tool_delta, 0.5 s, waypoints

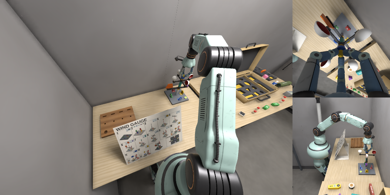R 304 502 636, -1 100 -2, 84 2 55, 12, tips 0 -16 145, 11 7 145, -11 6 145. Base. Camera 771, 0 78 62, 100 0 0

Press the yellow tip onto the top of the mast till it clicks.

R500500487500500499578t500461501i537521502m463521502 B500500500
